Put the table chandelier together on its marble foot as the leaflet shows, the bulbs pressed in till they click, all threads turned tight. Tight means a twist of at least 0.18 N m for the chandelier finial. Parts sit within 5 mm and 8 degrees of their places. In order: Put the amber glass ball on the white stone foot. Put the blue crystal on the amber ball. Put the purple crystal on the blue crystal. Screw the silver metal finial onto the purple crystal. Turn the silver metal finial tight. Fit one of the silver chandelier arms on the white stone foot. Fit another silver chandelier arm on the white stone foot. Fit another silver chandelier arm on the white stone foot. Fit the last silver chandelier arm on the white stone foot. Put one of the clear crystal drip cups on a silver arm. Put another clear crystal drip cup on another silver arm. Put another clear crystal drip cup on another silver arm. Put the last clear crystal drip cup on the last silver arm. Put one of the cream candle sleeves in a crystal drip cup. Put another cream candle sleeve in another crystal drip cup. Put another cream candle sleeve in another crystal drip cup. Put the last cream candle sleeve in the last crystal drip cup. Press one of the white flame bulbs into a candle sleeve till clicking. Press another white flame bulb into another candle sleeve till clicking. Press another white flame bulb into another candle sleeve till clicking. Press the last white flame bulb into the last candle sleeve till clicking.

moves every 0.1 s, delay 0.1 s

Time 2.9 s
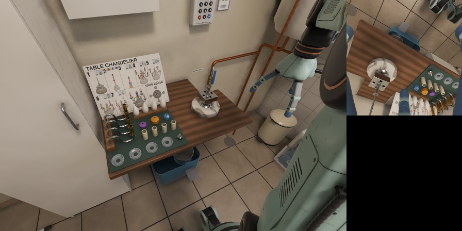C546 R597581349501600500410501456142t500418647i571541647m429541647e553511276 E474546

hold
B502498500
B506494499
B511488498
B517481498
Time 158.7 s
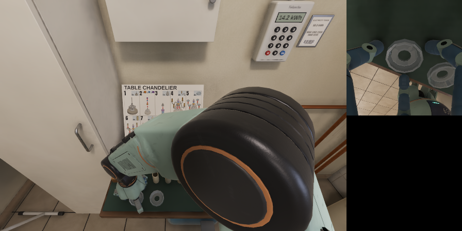C541 R470653305500600500600500500067t500459646i535521646m464520647e521529270 E500541

Rt500504500i496497500m505498500
hold
Rt500505500
Rt500504500i496498500m504497500
Rt500504500i496498500m504497500
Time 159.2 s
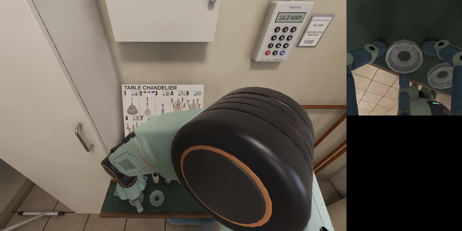C541 R470653305500600500600500500058t500463646i532518646m468519647e521529270 E500541

Rt500504500i496498500m504497500
Rt500501500i499500500m501499500
Rt500504499i494497498m507496498
Rt500509497i489493496m512493495
Rt500511496i486492495m515492494
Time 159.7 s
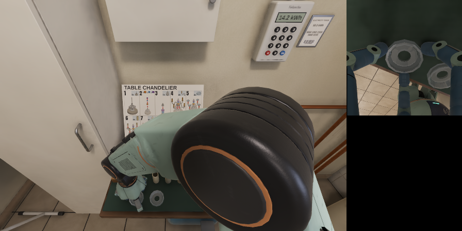C541 R470653305500600500600500500053t500466647i530517646m470517647e521529270 E500541

R500498500t500511497m514492495
R502489500t500510497m513493496
R507478500
R520469500
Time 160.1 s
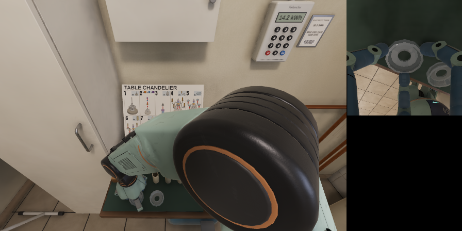C541 R471649305500600500600500500051t500467646i529517646m472516646e524527268 E500541

R532465500
R540467500
R544470500500500500500
R546473500
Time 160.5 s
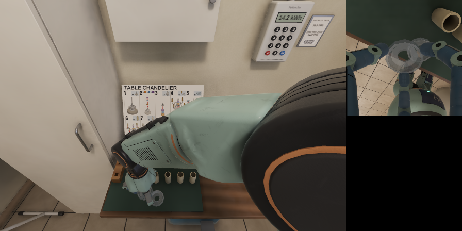C541 R485635304500600501600500500051t500467646i529517646m472517646e539518259 E500541

R547475500
R549477500
R549478501
R549479501
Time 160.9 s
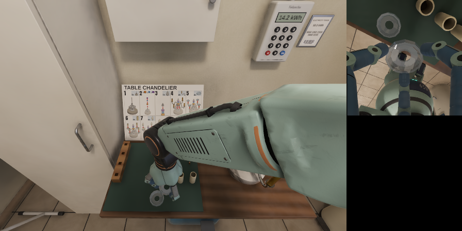C541 R506625304499600501600501500051t500467646i529517646m471517646e553512247 E500541

R549480500
R551481500501500499500
R551482500
R551482500
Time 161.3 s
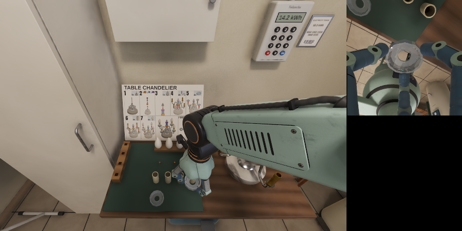C541 R528616304499600502600501500051t500467646i529517646m471517646e561510234 E500541

R552482501
R551484501
R551485501
R552485501
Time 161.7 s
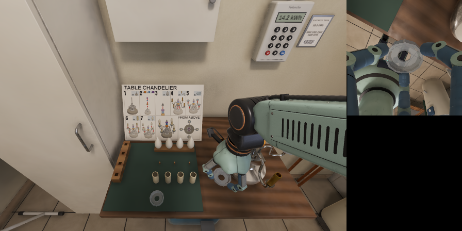C541 R550609304499600502600501500051t500467646i529517646m471517646e559509224 E500541

R552485501
R553487500
R552490500
R544494501500501498500
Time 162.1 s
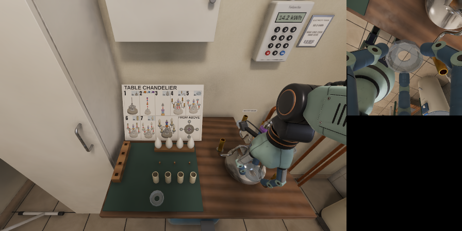C541 R572603303499600502600501500051t500467646i529517646m471517646e553510225 E500541

R535498501
R525501501
R517504501
R510505500
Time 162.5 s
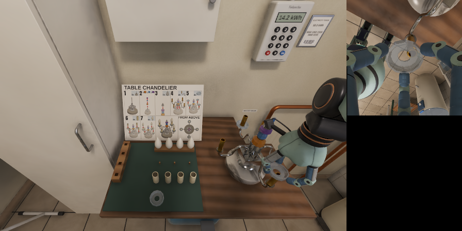C541 R586602303500600502600500499051t500467646i529517646m471517646e552510229 E500541

R505505500
hold
R500502500i487491496
hold
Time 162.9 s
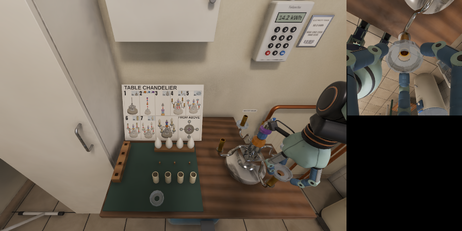C541 R588604303501600501600499499051t500467646i529517646m471517646e552510230 E500541

hold
hold
R501503500
R501506500501500500500
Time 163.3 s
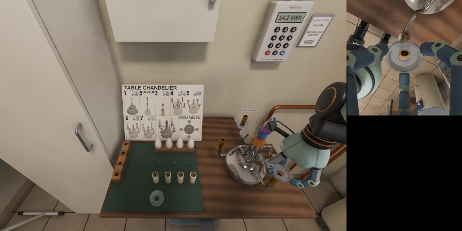C541 R588604303501600502600499499051t500466646i529516646m472517646e552510230 E500541

R500508500
R500509500
R500506500
hold
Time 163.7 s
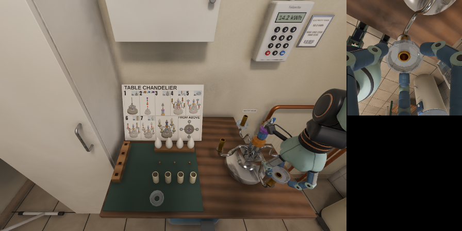C541 R588608303501600502600499499051t500466646i529516646m472517646e553510231 E500541

hold
R500507500
R500515500
R500521501
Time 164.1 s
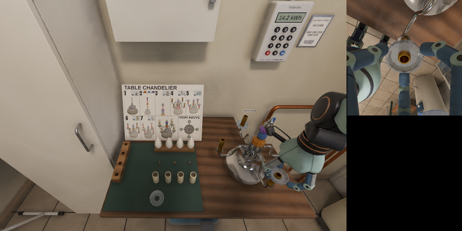C541 R588611303501600502600499499051t500466646i529516646m472517646e553510233 E500541

R500524501
R500523500
R500518500t500508498i490494497m509494497
R500509500t500503499i496498499m503498499
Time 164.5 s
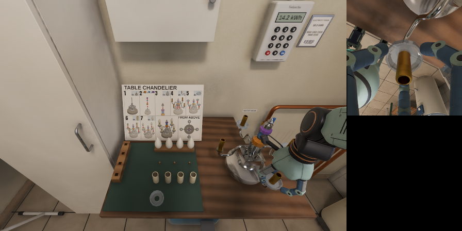C541 R588620303501600502600499499051t500466646i530516646m471517646e556510237 E500541

Rt500499500i501500500m499501500
R500500500t500497500i503502500m498502500
Rt500495500i504502500m496503500
hold
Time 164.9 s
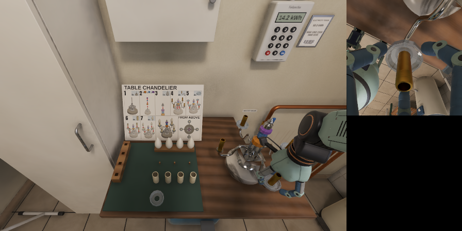C541 R588621303501600502600499499057t500463646i532518646m469518646e556510238 E500541

Ri503502500m497502500
Rm498501500
R500498500t500498500i502502500m497501500
R499489500500499500500
R496480500500497500500
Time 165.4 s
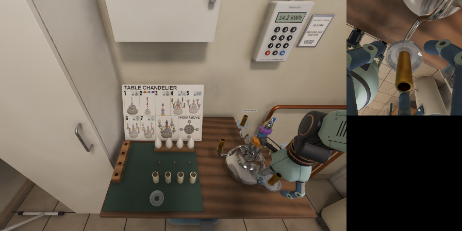C541 R588620303501600502600499500064t500460646i535520646m465520646e555510236 E500541

R484478499500494500500
R471482499500491500500
R459491500499488500500
R452500500499486500500
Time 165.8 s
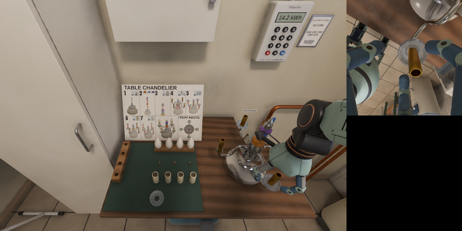C541 R579612303501600503599499511066t500459646i535521646m464520646e554510229 E500541

R450506500499484501500
R450509500500482501500
R453511500500482501500
R455513500500482501500
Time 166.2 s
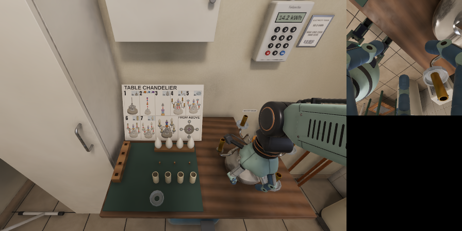C541 R558614304501600502594498535066t500459646i535521646m464520646e558509228 E500541

R458514499499482501500
R458514499499482501500
R458514500500482501500
R459515500500482501500
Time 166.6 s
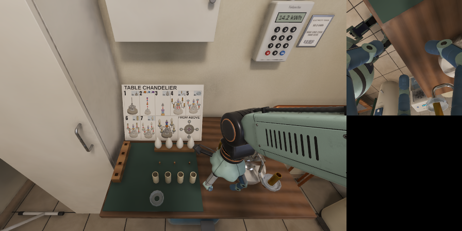C541 R539620304501600501581498559066t500459646i535521646m464520646e560510235 E500541

R459516500499482501500
R459517500499482501500
R458518500500482501500
R457519500500482501500
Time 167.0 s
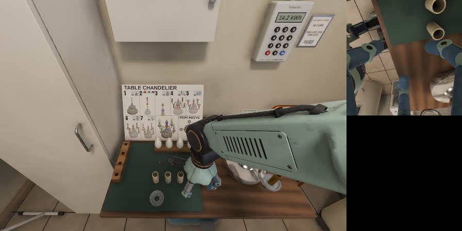C541 R524626304501600501565499576066t500459646i535521646m464520646e557511243 E500541

R455521499499482501500
R454523500499483501500
R455526500500484501500
R458528500500486501500
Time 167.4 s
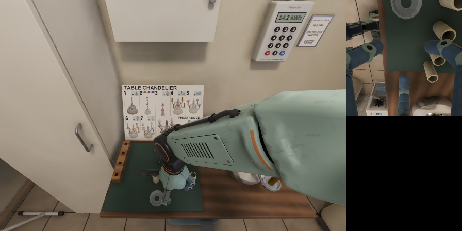C541 R502636304501600500540499592066t500459646i535521646m464520646e543516258 E500541

R469526500500490501500
R481521500500494501500
R492513500500496501500
R498506500
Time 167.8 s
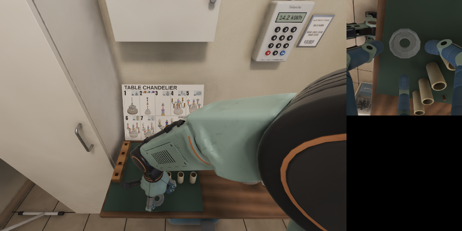C541 R491646304501600500527500596066t500459646i535521646m464520646e535521265 E500541

hold
R500501500
hold
hold
R500506500
